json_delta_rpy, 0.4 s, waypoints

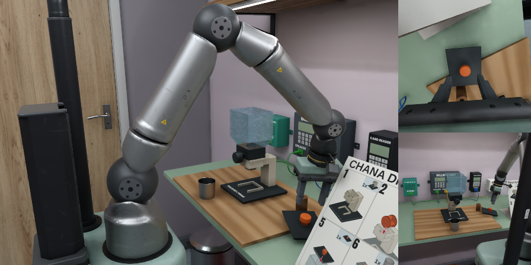R 500 -74 103, -2 20 -98, -93 37 9, 51. Camera -105 -712 505, 39 89 -24, 91 -41 -3

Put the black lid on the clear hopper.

{"arm": {"position": {"x": -2.3, "y": 12.5, "z": -57.0}, "rotation": {"roll": -1.5, "pitch": -0.6, "yaw": -0.6}}}
